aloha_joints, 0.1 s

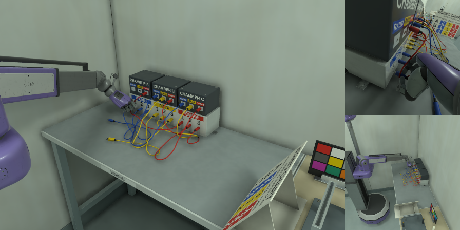R joints -36 71 300 -45 -76 140, 758 344 788, 41 6 -91, 15 -99 0, 0, tips 17 36 104, 19 58 104, 7 33 73, -8 29 66, -17 30 58. Torso joints 714. Base. Camera 7 -732 1423, 62 64 -46, 71 -70 -2
[-0.635, 1.246, 0.300, -0.788, -1.324, 2.438, 0.00, 0.017, 0.036, 0.104, 0.019, 0.058, 0.104, 0.007, 0.033, 0.073, -0.008, 0.029, 0.066, -0.017, 0.030, 0.058, 0.714, 0.000, 0.000, 0.000]

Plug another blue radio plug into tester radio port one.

[-0.637, 1.244, 0.296, -0.812, -1.306, 2.468, 0.00, 0.018, 0.042, 0.101, 0.020, 0.052, 0.101, 0.007, 0.033, 0.071, -0.008, 0.029, 0.063, -0.017, 0.031, 0.058, 0.714, 0.000, 0.000, 0.000]
